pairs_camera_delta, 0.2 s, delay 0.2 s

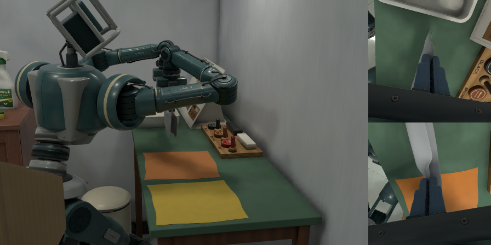R -48 -55 1635, 0 96 29, 98 -5 17, 2. L -77 -111 1825, -1 96 29, 98 -4 17, 2. Base. Camera 584, 1 -96 -29

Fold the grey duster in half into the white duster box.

R: position x=+0 y=+0 z=+0 rotation rx=-0.1 ry=+0.0 rz=+0.0 grip=-1 | L: position x=+0 y=+0 z=+0 rotation rx=+0.0 ry=+0.0 rz=-0.1 grip=-2 | base forward=+0 left=+0 turn_left=+0.0
